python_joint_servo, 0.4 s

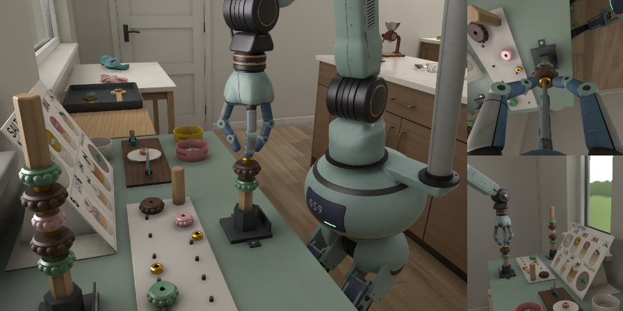R joints -13 -2 115 -2 57 -110, 356 80 190, 1 1 -100, -55 84 0, 29, tips 0 -22 146, 20 11 146, -20 11 147. Torso joints 234. Camera 765 679 460, -49 -79 -37, -85 53 1
arm.servo_j([-0.221, -0.039, 2.009, -0.037, 1.002, -1.912])
arm.gripper.move(0.029)
arm.move_thumb(0.000, -0.022, 0.146)
arm.move_index(0.020, 0.011, 0.146)
arm.move_middle(-0.020, 0.011, 0.147)
torso.move(0.234)

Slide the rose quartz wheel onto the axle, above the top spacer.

arm.servo_j([-0.224, -0.075, 1.949, -0.036, 1.098, -1.913])
arm.gripper.move(0.032)
arm.move_thumb(0.000, -0.026, 0.146)
arm.move_index(0.022, 0.013, 0.146)
arm.move_middle(-0.023, 0.013, 0.147)
